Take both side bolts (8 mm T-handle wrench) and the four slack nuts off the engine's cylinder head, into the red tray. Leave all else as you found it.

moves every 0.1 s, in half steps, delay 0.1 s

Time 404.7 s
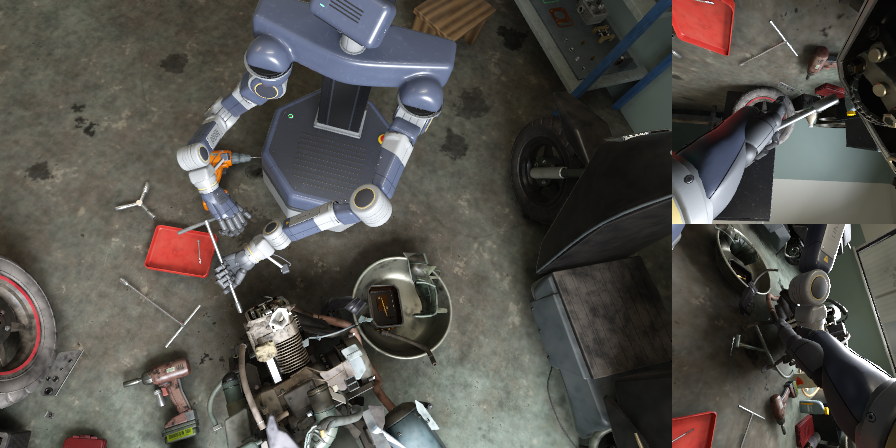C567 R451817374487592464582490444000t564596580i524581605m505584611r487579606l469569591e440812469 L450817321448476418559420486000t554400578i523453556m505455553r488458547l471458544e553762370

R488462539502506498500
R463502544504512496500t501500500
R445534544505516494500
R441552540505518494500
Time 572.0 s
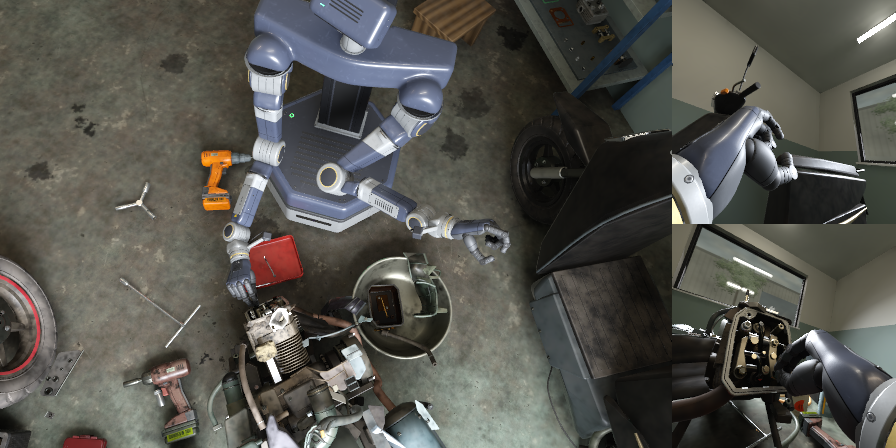C567 R476838319539543419491414450000t516544622i523552624m506549622r490543556l478542551e479823443 L628741329557496418460586468012t518472606i517434608m506457574r490460566l478461560e533797406

R503500494456452592500
R503500494456450592500e440452421
R503500492457450594500
R503498492458452592500
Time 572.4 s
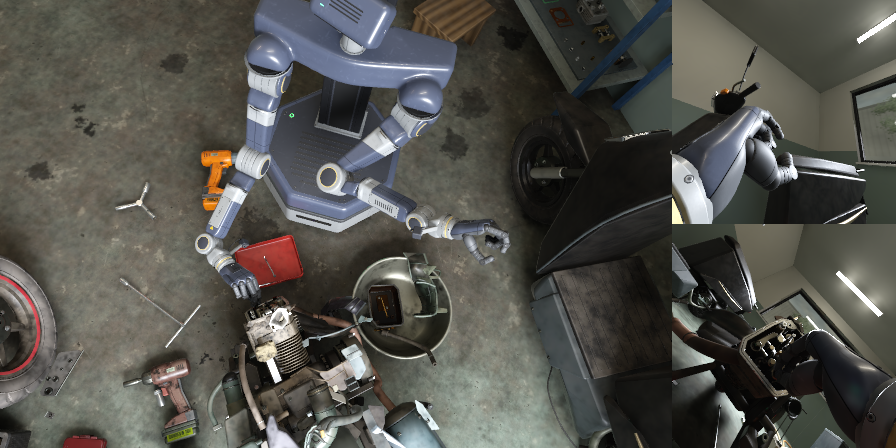C567 R475838319539543418562422489000t516544622i523553624m506549622r490543556l478542551e467815427 L628741329557496418460586468012t518472606i517434608m506457574r490460566l478461560e533797406

R505498494456450592500
R505498494456450592500
R505498494456450592500
R507500495456450592500
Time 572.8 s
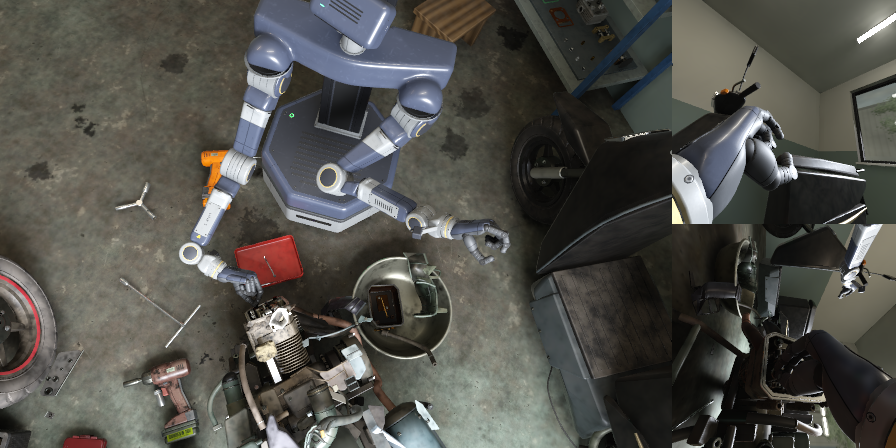C567 R475838319539543418592482534000t517544622i523553624m506549622r490543556l478542551e458807418 L628741329557496418460586468012t518472606i517434608m506457574r490460566l478461560e533797406

R507500495456450592500
R507500495456452592500e496498502
R507500495458452592500
R508500497458450592500
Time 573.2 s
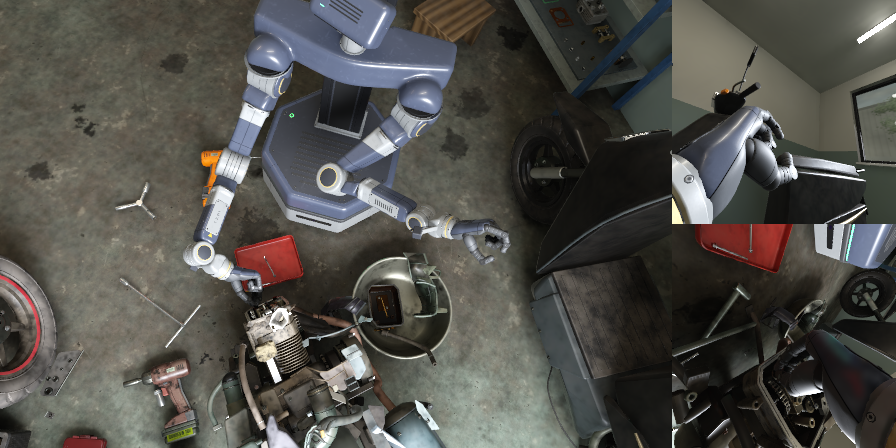C567 R475838318538543418562554557000t517544622i523553624m506549622r490543556l478542551e454805418 L628741329557496418460586468012t518472606i517434608m506457574r490460566l478461560e533797406

R508502497456450592500
R510502497456450592500
R510502499460454586500
R512504499466460573500e505520527
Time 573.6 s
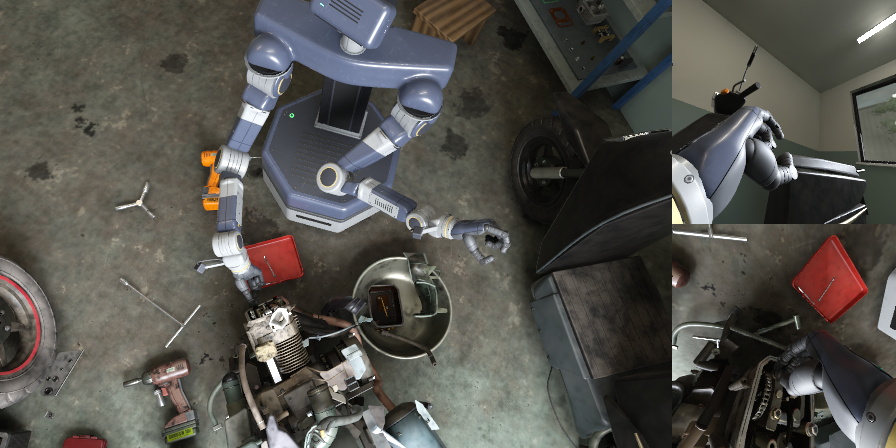C567 R475837318539542418490590542000t517545622i523553624m506548622r490543556l478542551e453807423 L628741329557496418460586468012t518472606i517434608m506457574r490460566l478461560e533797406

R510504499471466563500
R510504499474470555500e482502520
R510504497479476544500e449474504
R508504499484482534500e429448488
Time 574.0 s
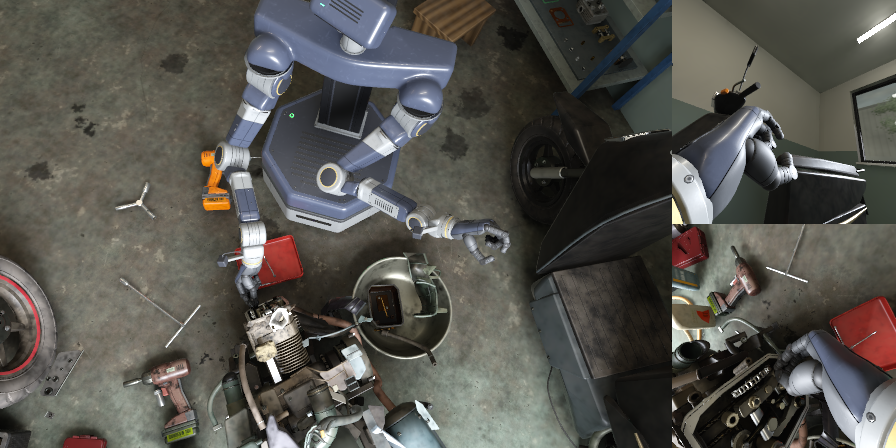C567 R476837318539542418440579512000t517545622i523553625m506548622r490543556l478542551e451810429 L628741329557496418460586468012t518472606i517434608m506457574r490460566l478461560e533797406

R508504499487484529500e423426471
R508506499487484529500t500509496e426402456
R508506499487484529500i499494498e439376437
R506508501489484527500i499495498e463348415
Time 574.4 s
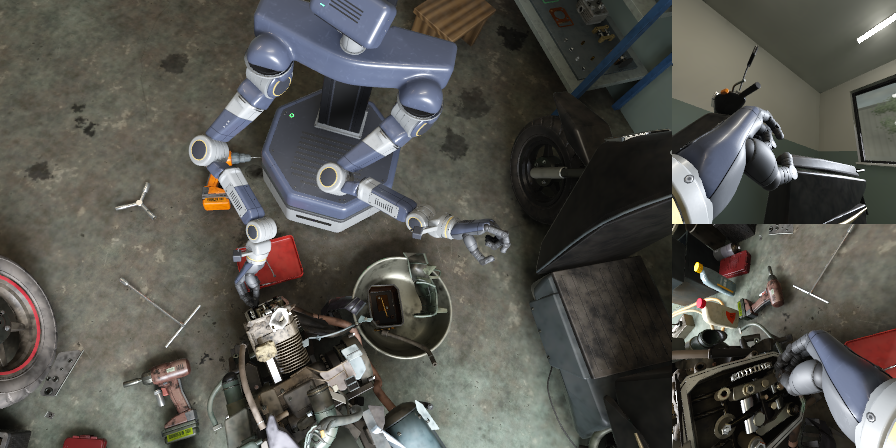C567 R476837318539542418422563495000t517546621i523552624m506548621r490543556l478542551e435795424 L628741329557496418460586468012t518472606i517434608m506457574r490460566l478461560e533797406

R500508500494488519500t499505498i499497498m500502501r500500501l501499501e490378430
Rt498496501i500502500m500508503r500497503l500500502e504444466
Rt497488503i500507501m500513504r500498505l501497505
Rt497486503i500507501m501513504r500499508l500498504
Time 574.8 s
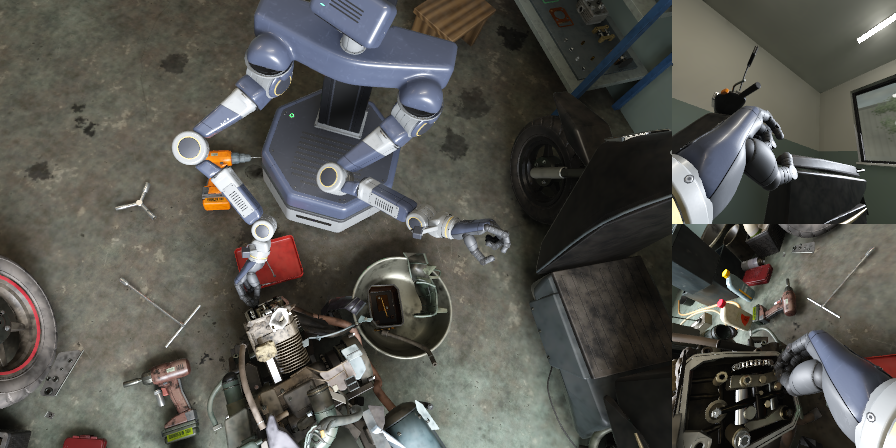C567 R476837318539542418415550486000t518545621i524554624m506548621r490542557l478542552e430772412 L628741329557496418460586468012t518472606i517434608m506457574r490460566l478461560e533797406

Rt497485503m501513504r500500506l500499503
Rt497486503i500503500m501511504r500500504l500500502
Rt499496501i500501500m501512505
Rt500501500m500513506l500500502
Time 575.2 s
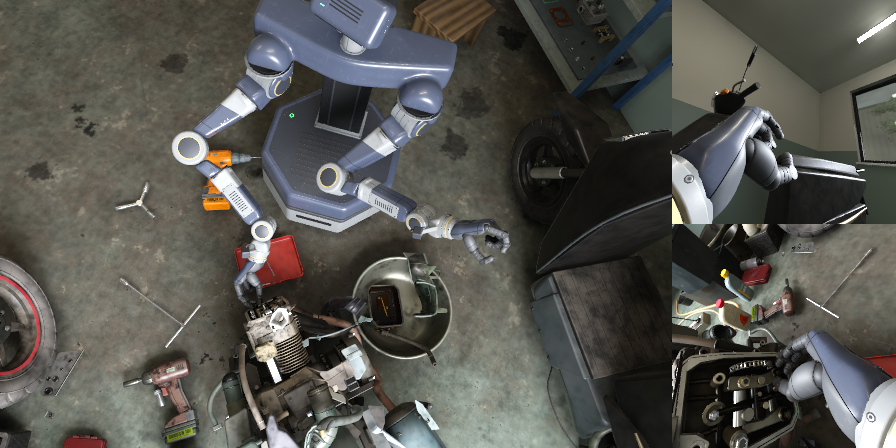C567 R476837319539543419415551486014t515530625i524561625m506556621r490540565l478540557e430772412 L628741329557496418460586468012t518472606i517434608m506457574r490460566l478461560e533797406

Rt501503499m500514506
Rm500515507
Rm501516507l501499501
Rm501516508
Rm501517508
Rm501518508e508482485
Rm501519508e518450464
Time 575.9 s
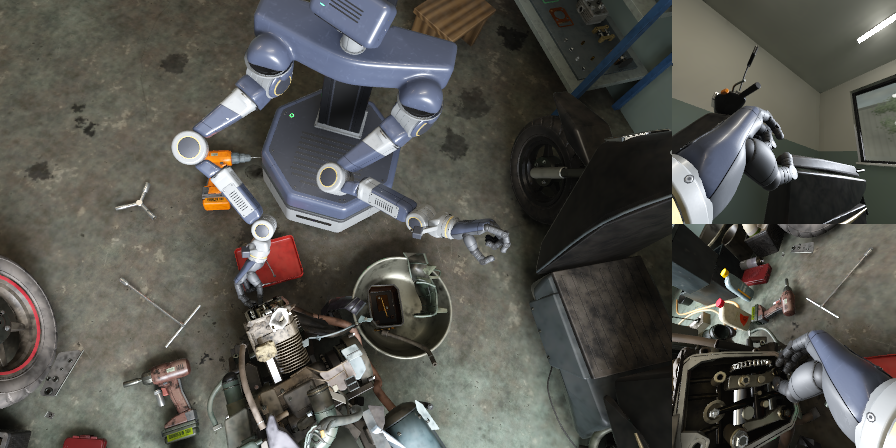C567 R476837319539543419415551486013t515531624i524562625m506557623r490540566l479539560e430772412 L628741329557496418460586468012t518472606i517434608m506457574r490460566l478461560e533797406

Rm500498499e523432458
Rm500496498e531436459
Rm500495498e536438462
Rm500495498e545438461
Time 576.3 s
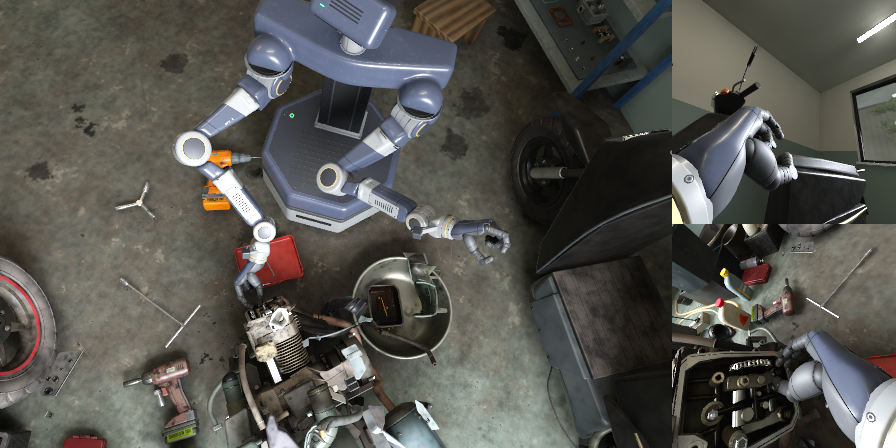C567 R476838318539543419415551486018t515531624i524562625m507568628r490540566l479539560e434759404 L628741329557496418460586468012t518472606i517434608m506457574r490460566l478461560e533797406

Re548440465 Le500498500
Rm500498499e550444469
R498498500508510483500e532456483
R498500500518520462500
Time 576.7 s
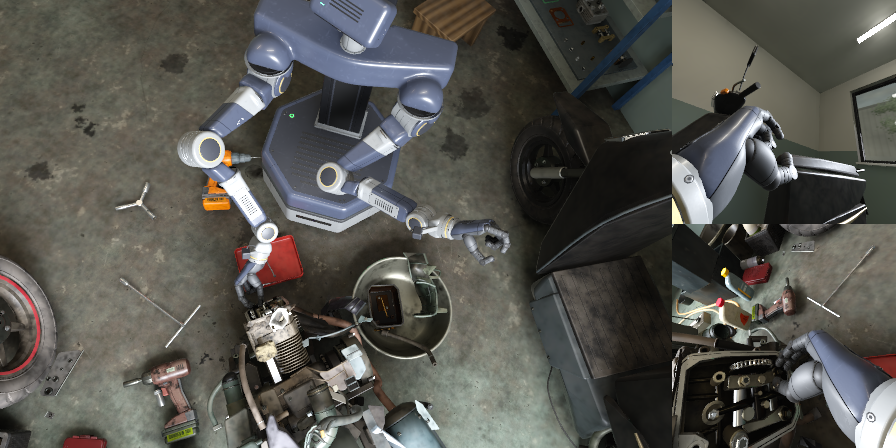C567 R476838318539543419415551486016t515531624i524562625m507563626r490540566l479539560e444746397 L628741329557496418460586468012t518472606i517434608m506457574r490460566l478461560e533796406

R500498500523524454500
R500498502521524456500
R500498502521522458500
R500500502520522460500
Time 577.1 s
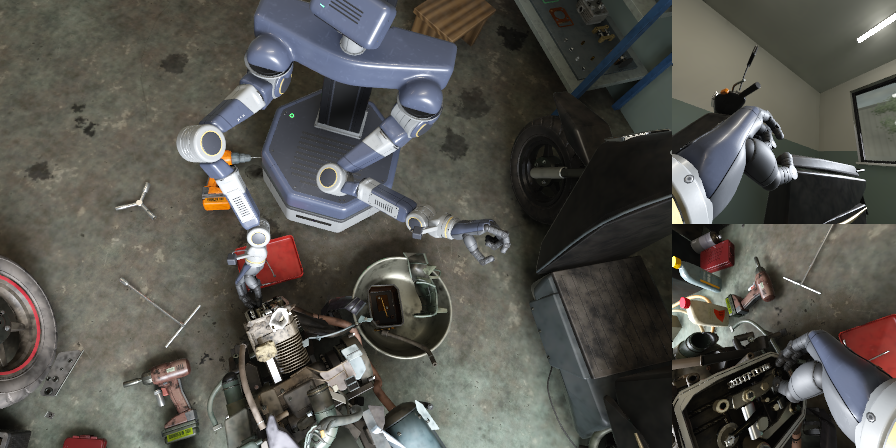C567 R476838318539543418434575508016t515531624i524562625m507563625r490540566l479539560e443740398 L628741329557496418460586468012t518472606i517434608m506457574r490460566l478461560e533797406

R500498500521522458500
R498500500521524456500
R500498500521524454500
R502500504523524452500
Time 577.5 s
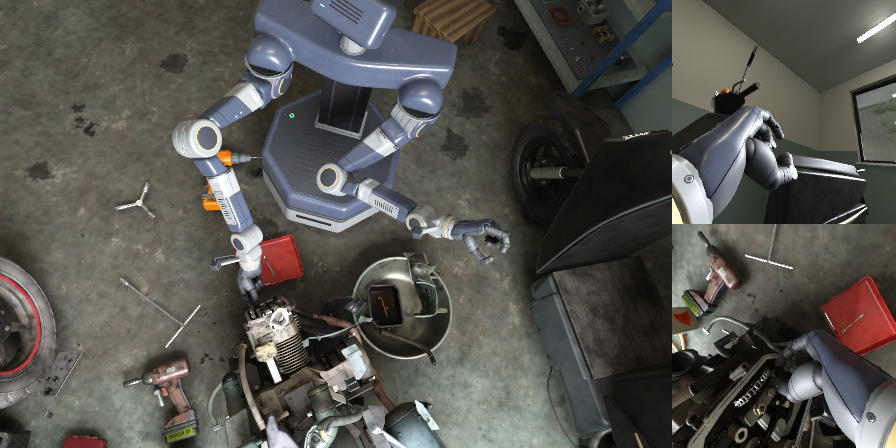C567 R476838318538543418464588529016t515531624i524562625m507563625r490540566l479539560e440739400 L628741329557496418460586468012t518472606i517434608m506457574r490460566l478461560e533797406

R502500502526528445500
R500500502534538427500
R500500502542546412500
R500500500545548404500
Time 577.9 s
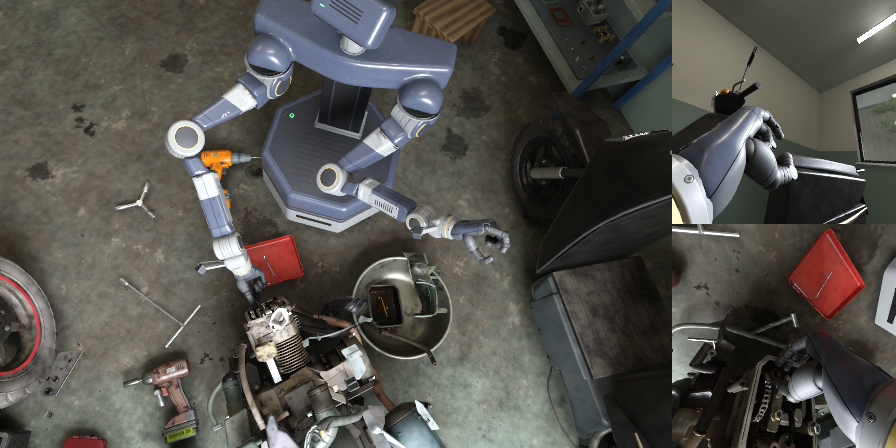C567 R476838318538543418513585551016t515531624i524562625m507563625r490540566l479539560e429756408 L628741329557496418460586468012t518472606i517434608m506457574r490460566l478461560e533797406

R498500500545550404500
R500500500543550406500t501499501
R502500502545550406500
R502502502545548406500
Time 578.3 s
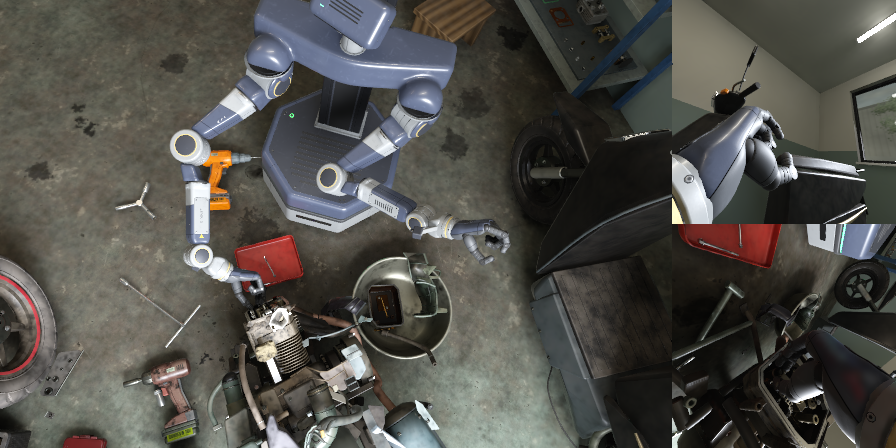C567 R475838318538543419578531554015t515532624i524562625m507563625r490540566l479539560e430777414 L628741329557496418460586468012t518472606i517434608m506457574r490460566l478461560e533797406

R502502502545548406500
R504502502545550406500
R504500502545550406500
R504500502545550406500
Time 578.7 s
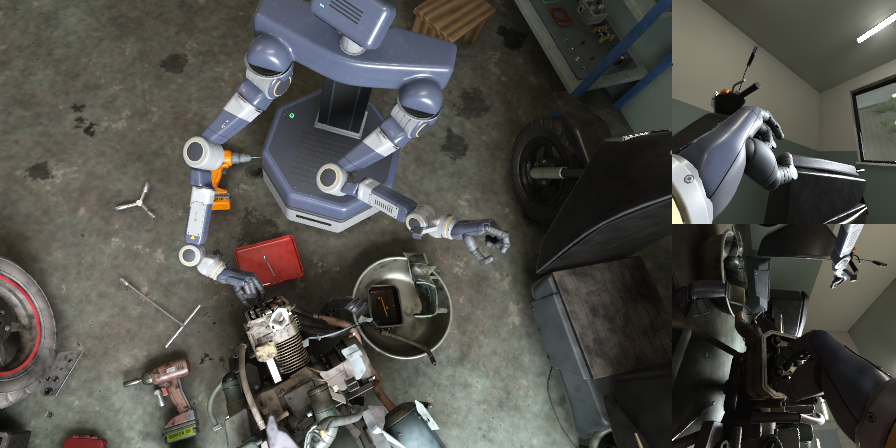C567 R475838318539543419587455518016t515531625i524562625m507563625r490540566l479539560e436793420 L628741329557496418460586468012t518472606i517434608m506457574r490460566l478461560e533797406

R504500500545550406500
R502498500545550406500
R502498502544550408500e546562573
R504498502542550408500
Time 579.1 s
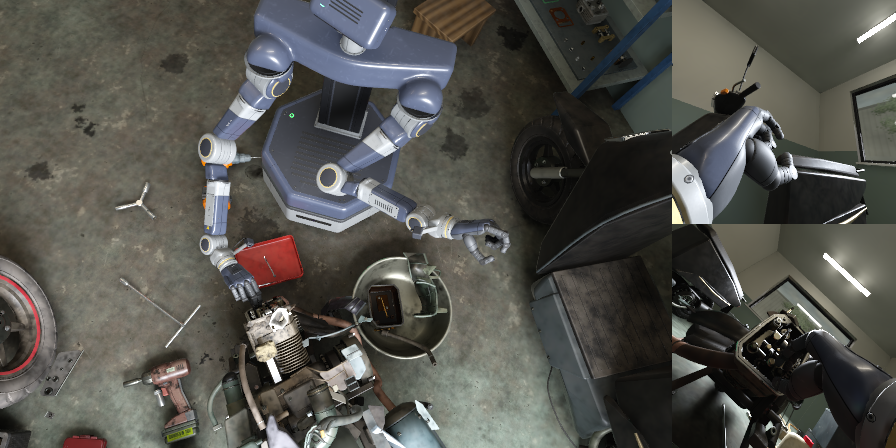C567 R476839318540543419533411468016t515531625i524562625m507563625r490540566l479539560e442808435 L628741329557496418460586468012t518472606i517434608m506457574r490460566l478461560e533797406

R504498502540548414500
R498500500534540429500m499499500
R498498500528532443500t499500500
R502498500526528449500e572524520
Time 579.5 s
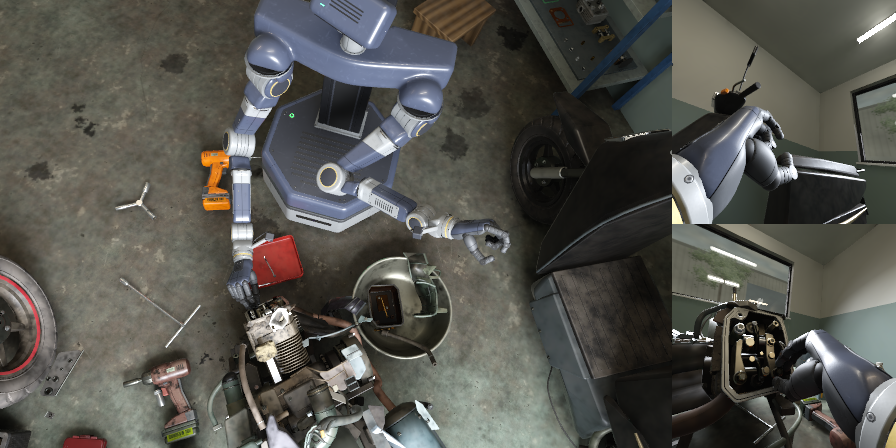C567 R476838318539543418462427444015t516531625i524562625m507562625r490540566l479539560e457820448 L628741329557496418460586468012t518472606i517434608m506457574r490460566l478461560e533797406

R502498502518520462500
R504500502510510479500
R500498500505508489500
R498498500505508489500
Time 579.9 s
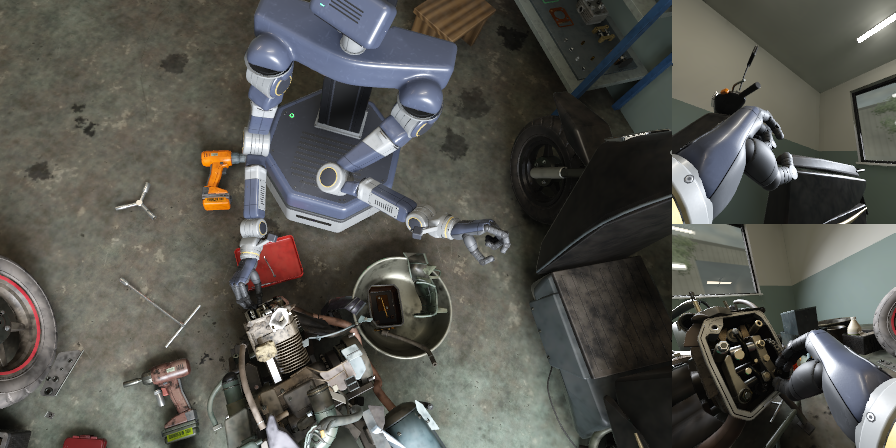C567 R476839318540543419435450442015t515531625i524562625m506561625r490540566l479539560e470823452 L628741329557496418460586468012t518472606i517434608m506457574r490460566l478461560e533797406

R500498500505506489500
R500496500503506490500e518502498
R500498500505506490500
R498498500505506489500
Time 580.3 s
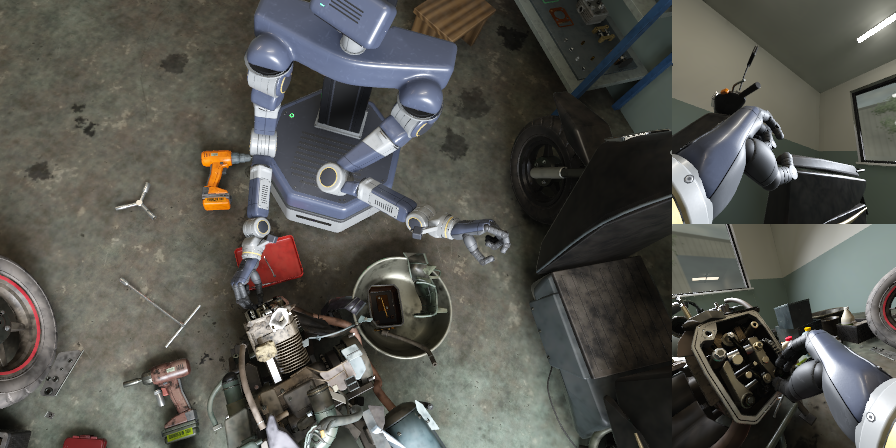C567 R476838318539543419429458444015t515531625i524562625m506561625r490540566l479539560e475824452 L628741329557496418460586468012t518472606i517434608m506457574r490460566l478461560e533797406

R500498500505506489500
R496498502505508489500
R500498502505506489500
R500498500507506489500
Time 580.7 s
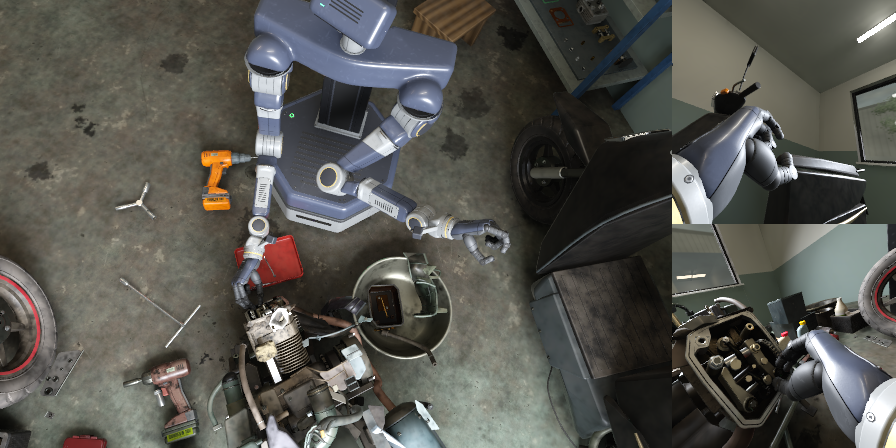C567 R476838318539542418423467446015t515531625i524562625m506561625r490540566l479539560e480824452 L628741329557496418460586468012t518472606i517434608m506457574r490460566l478461560e533797406

R500498500507506489500
R500498500507506491500
R502498500505506489500
R500498500505506489500
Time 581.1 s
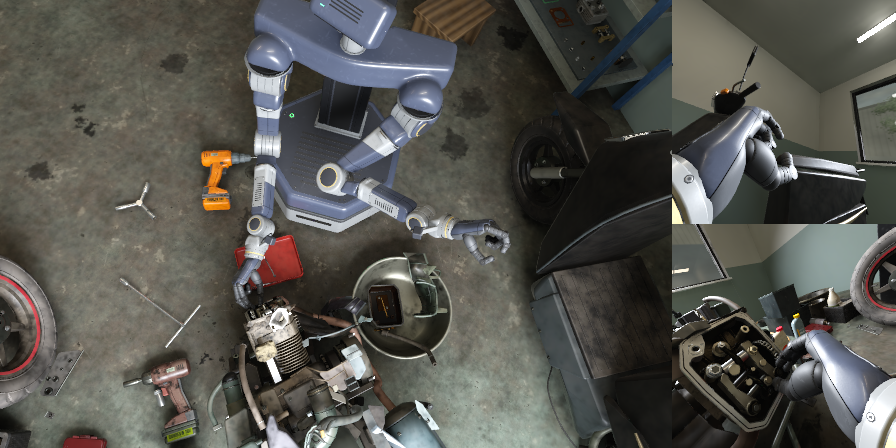C567 R476838318539543419418476448015t515531625i524562625m506561625r490540566l479539560e479824451 L628741329557496418460586468012t518472606i517434608m506457574r490460566l478461560e533797406

R500498500510512479500
R498498500521526452500
R500498500532534433500
R504498500526526447500i500501500
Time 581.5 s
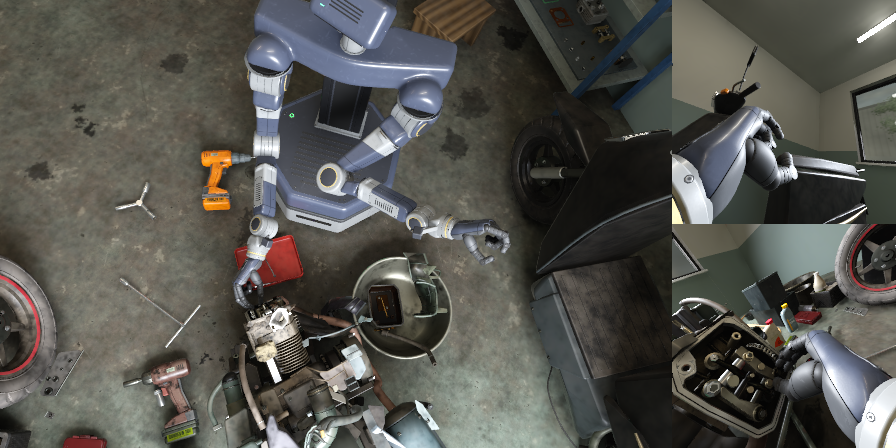C567 R476838318539542418410499457015t515531625i524561625m506561625r490540566l479539560e478824449 L628741329557496418460586468012t518472606i517434608m506457574r490460566l478461560e533797406

R504500500515516470500
R500500502510510481500e507498487
R500498502508508485500
R500498500508508485500
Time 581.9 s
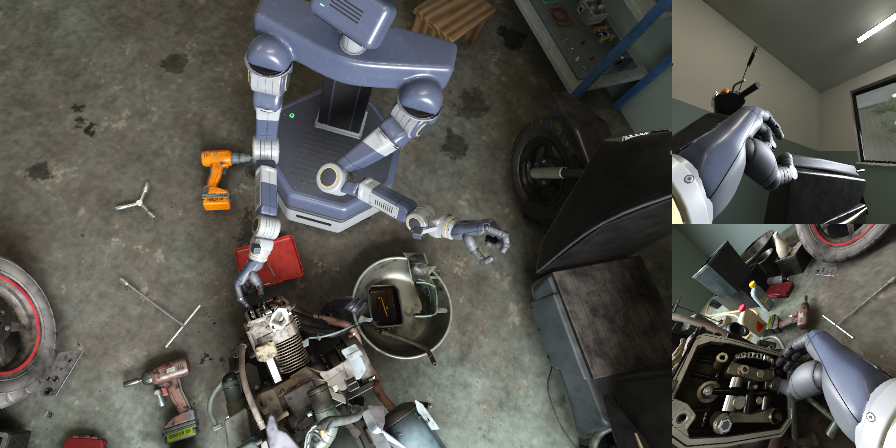C567 R476838318539543418409531473015t515531625i524562625m506561625r490540566l479539560e478823444 L628741329557496418460586468012t518472606i517434608m506457574r490460566l478461560e533797406

R500498500508508485500
R500498500508508485500
R498496498508508485500e532496485
R496496498508508485500e558494484
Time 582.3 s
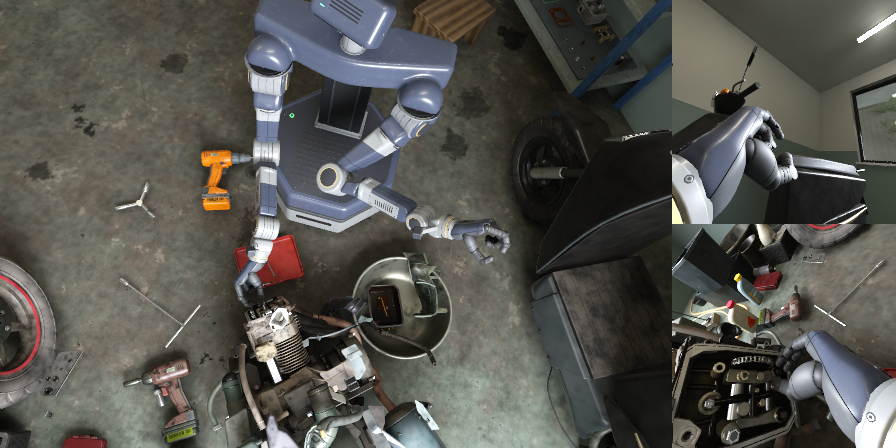C567 R476838318539543419412543480015t515531625i524562625m506561625r490540566l479539560e478822442 L628741329557496418460586468012t518472606i517434608m506457574r490460566l478461560e533797406

R502500502508508485500e562492485
R500500502508510485500e552490484
R498500502510512479500e551486477
R496500500516518468500e559476460
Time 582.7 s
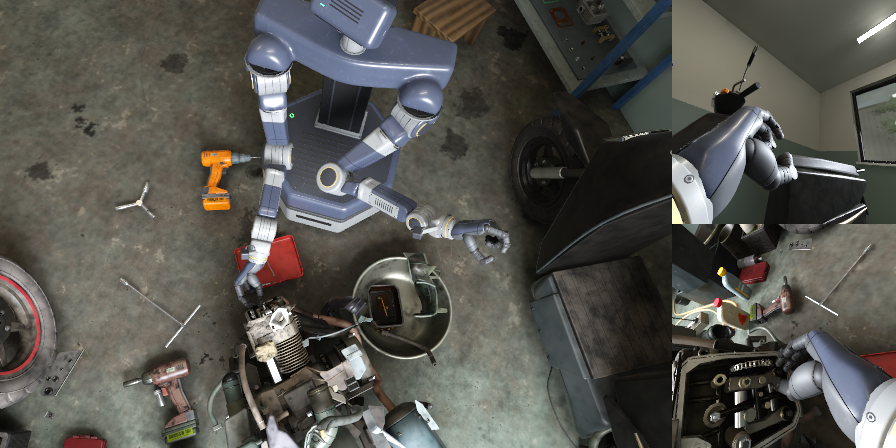C567 R476838318539543418417554488015t515531625i524562625m506561625r490540566l479539560e490821438 L628741329557496418460586468012t518472606i517434608m506457574r490460566l478461560e533797406

R498500500521524456500e560466448
R500500502523526452500e549460441
R498498502526530445500e546446429
R498500500534538427500e545418404
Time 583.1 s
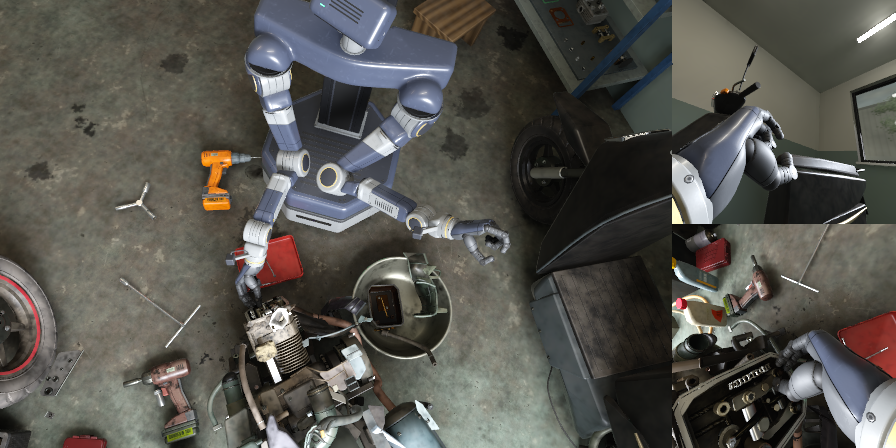C567 R476838318539543418436577510015t515531625i524562625m506561625r490540566l479539560e502814428 L628741329557497418460586468012t518472606i517434608m506457574r490460566l478461560e533797406

R500500500542546414500e507418400
R500498500534536431500
R496498502516516468500
hold
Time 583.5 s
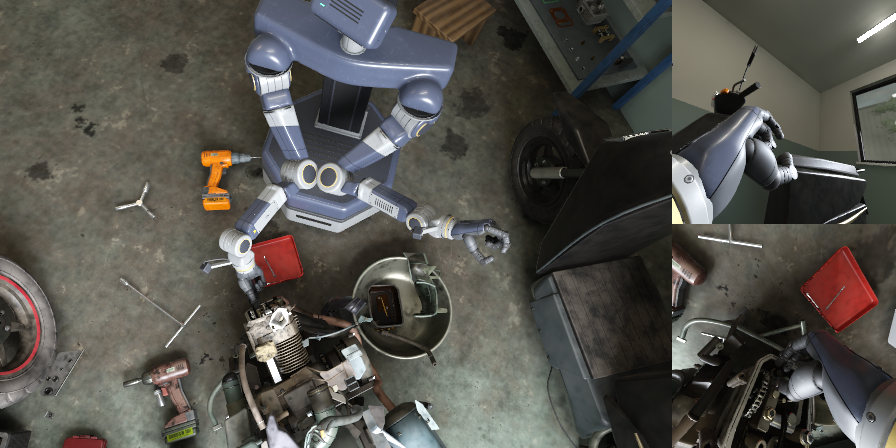C567 R476838318539543418492590543015t515531625i524562625m506561625r490540566l479539560e505799410 L628741329557496418460586468012t518472606i517434608m506457574r490460566l478461560e533797406

hold
hold
hold
R500498500482480538500e519524532
R502498500463460576500e541542565
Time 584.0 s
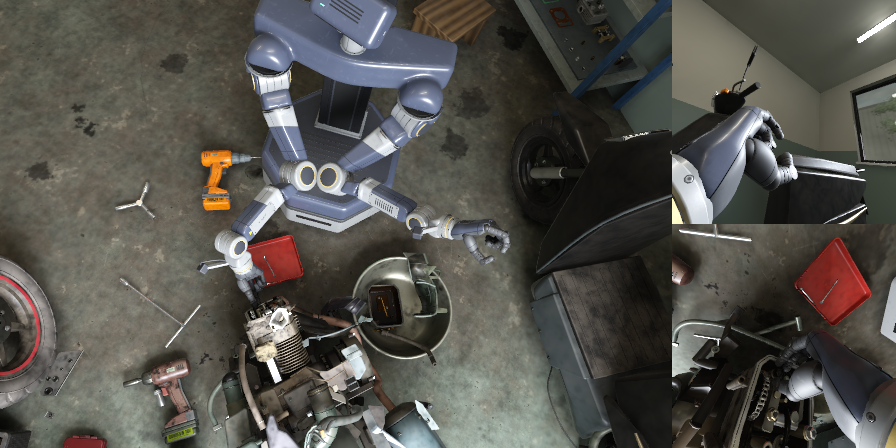C567 R476838318539542418492590543015t515531625i524562625m506561625r490540566l479539560e505799409 L628741329557496418460586468012t518472606i517434608m506457574r490460566l478461560e533797406

R502498502458454592500
R500496502456454592500
R500498500456452592500
R502498500456452590500
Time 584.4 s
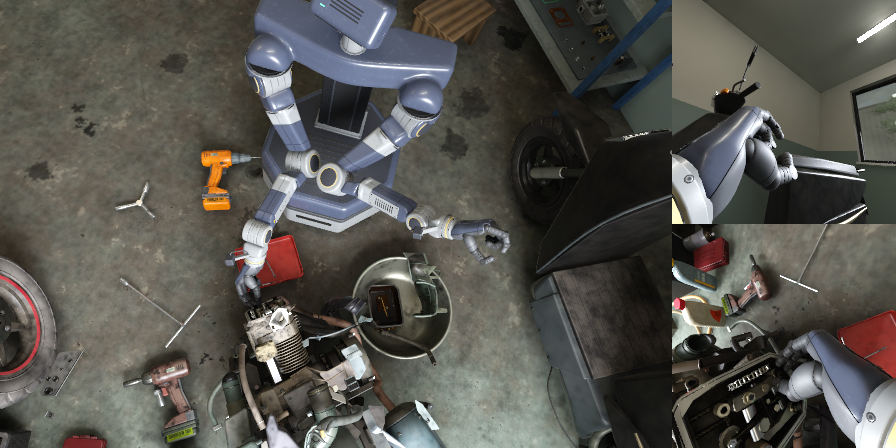C567 R476838318539543419427568501015t515531625i524562625m506561625r490540566l479539560e509811427 L628741329557496418460586468012t518472606i517434608m506457574r490460566l478461560e533797406

R502498502456452590500
R502498502456454588500
R502500502461460576500
R502498502467466565500
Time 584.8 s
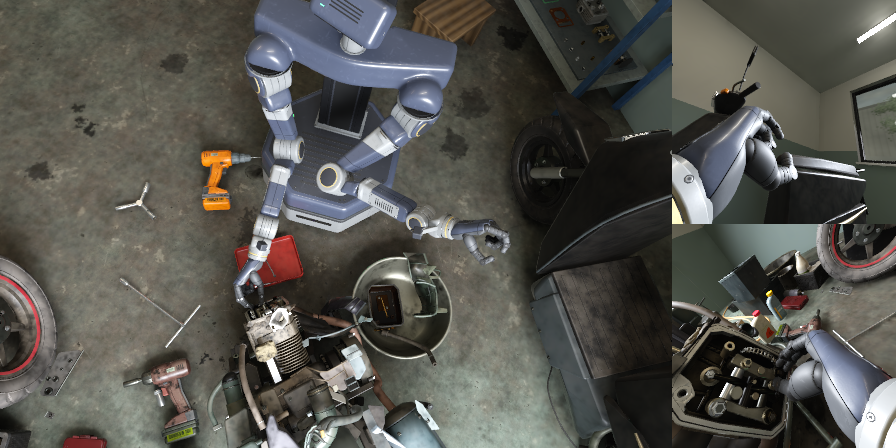C567 R476838318539543419409504458015t515531625i523561625m506561625r490540566l479539560e497822446 L628741329557496418460586468012t518472606i517434608m506457574r490460566l478461560e533797406

R498496500469468561500
R498498500467466565500e449506506
R498502502466464569500
R506500503464458572500
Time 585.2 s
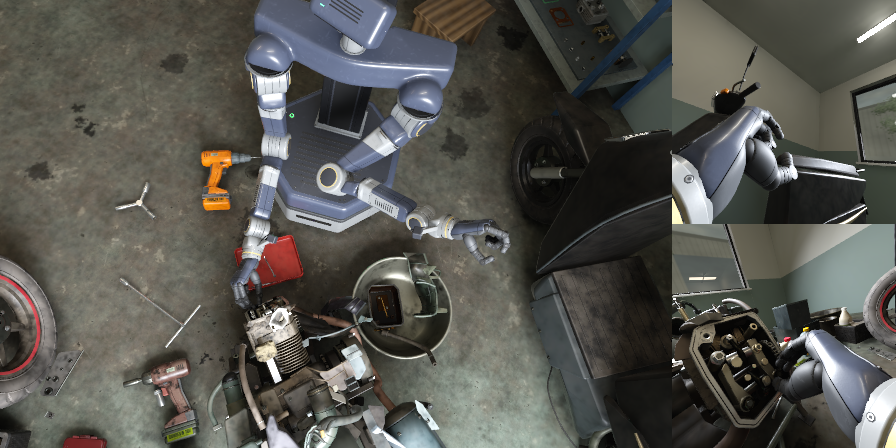C567 R476838318538543419434451443015t515531625i524561625m506561625r490540566l479539560e486824451 L628741329557496418460586468012t518472606i517434608m506457574r490460566l478461560e533797406

R502498500459456582500
R502498500458452588500
R500498500456452588500m500501500
R500496500456450588500
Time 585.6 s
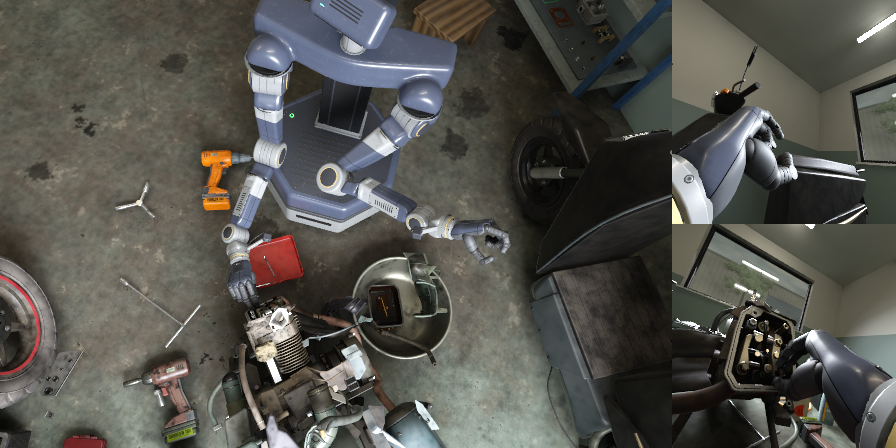C567 R476839318539544419498412452015t515531625i524562625m506561625r490540566l479539560e481823442 L628741329557496418460586468012t518472606i517434608m506457574r490460566l478461560e533797406

R500496500456450590500
R498496500456452590500
R498494500456452590500
R498494498456452592500
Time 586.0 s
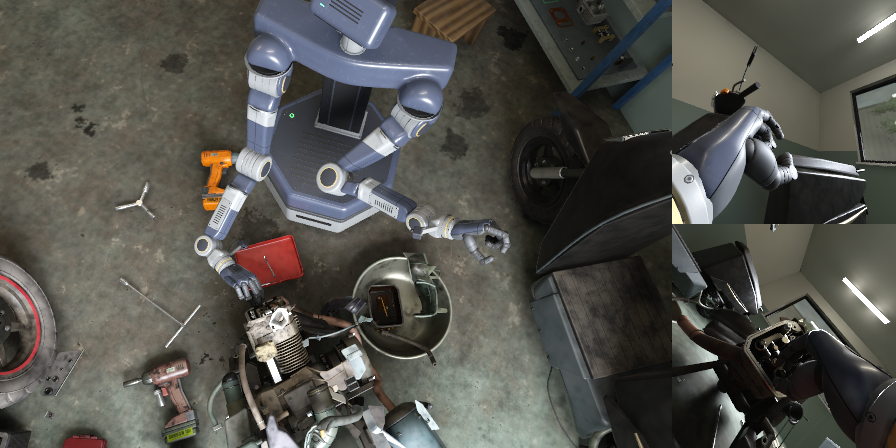C567 R476839318539543419566426492016t515531625i524562625m506562625r490540566l479539560e469815426 L628741329557496418460586468012t518472606i517434608m506457574r490460566l478461560e533797406

R498494498458452592500
R500494498468462569500
R500494498484482532500
R500498500
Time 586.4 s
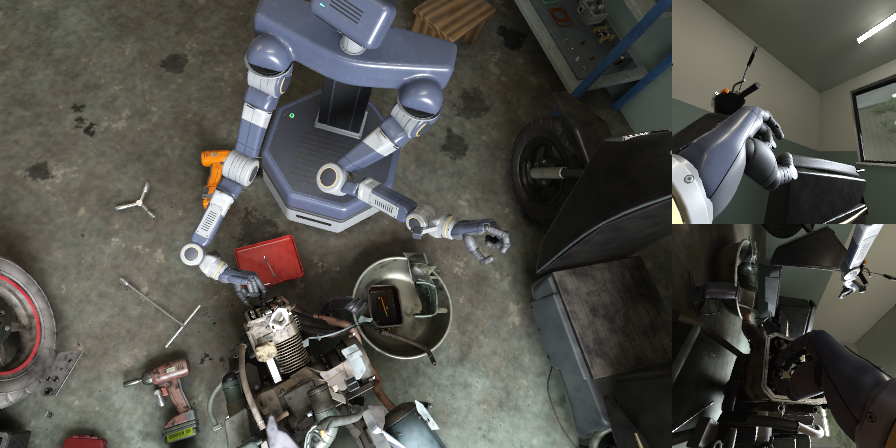C567 R476839318539543419592476531016t515531625i524562625m506562625r490540566l479539560e460807418 L628741329557496418460586468012t518472606i517434608m506457574r490460566l478461560e533797406

R502498500500500500500
hold
hold
hold
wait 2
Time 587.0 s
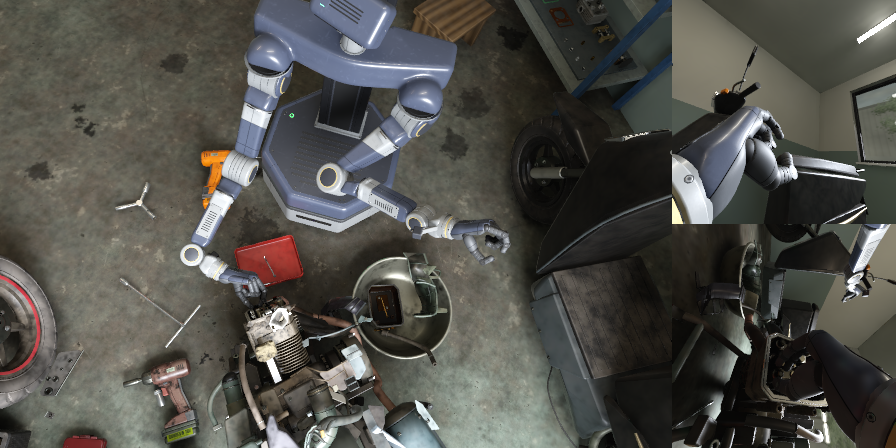C567 R476838318539543419592477532016t515531625i524562625m506562625r490540566l479539560e460807417 L628741329557496418460586468012t518472606i517434608m506457574r490460566l478461560e533797406

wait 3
Re509500495
Re519498490
R502498502e523498488
Re522496486
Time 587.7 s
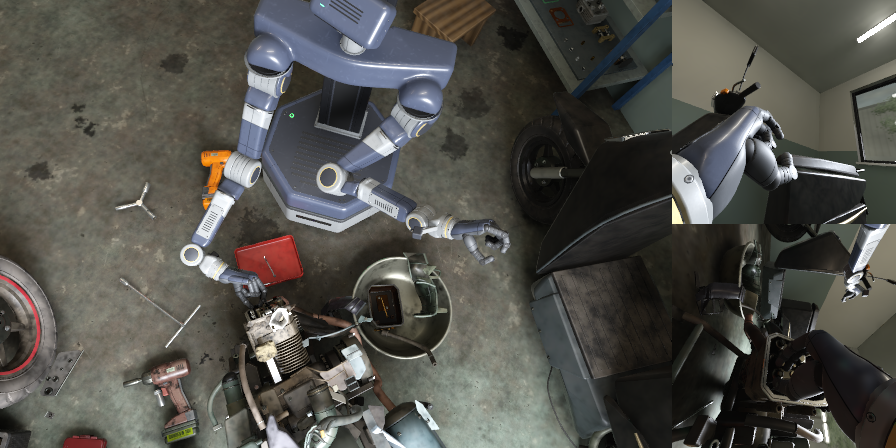C567 R476838318539543419592477532016t515531625i524562625m506562625r490540566l479539560e462807416 L628741329557496418460586468012t518472606i517434608m506457574r490460566l478461560e533797406

Re522496486
Re522494484
Re522492484
Re520490484
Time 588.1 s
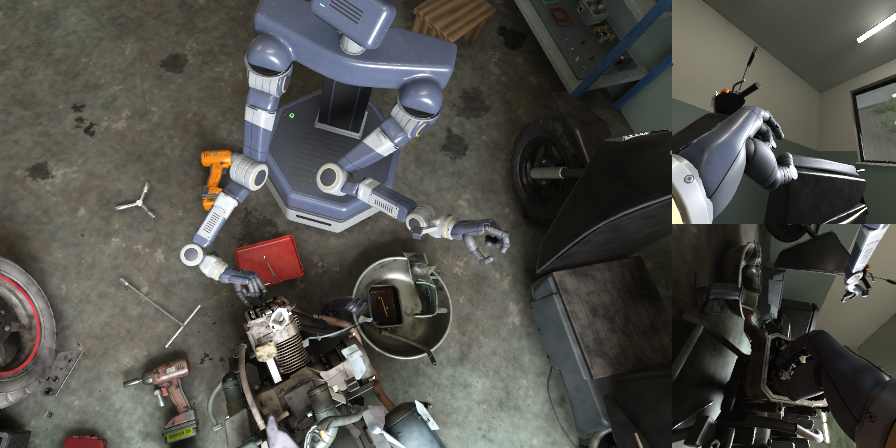C567 R476838318539543419592477532016t515531625i524562625m506562625r490540566l479539560e467806414 L628741329557496418460586468012t518472606i517434608m506457574r490460566l478461560e533797406

Re518490484
R498494504
R493490509500500498500
R493492511506508485500
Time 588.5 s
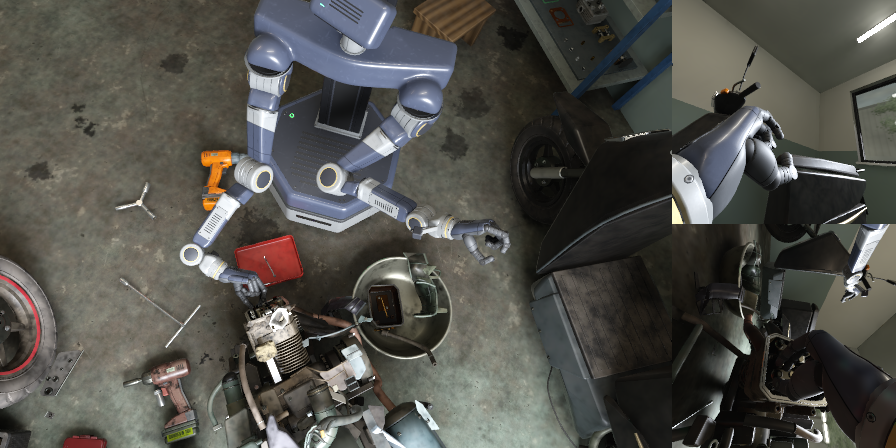C567 R476838319539543419592477532016t515531625i524562625m506562625r490540566l479539560e471805411 L628741329557496418460586468012t518472606i517434608m506457574r490460566l478461560e533797406

R495494508516520466500
R497496508528530443500
R497494510536540426500
R497494512539544416500
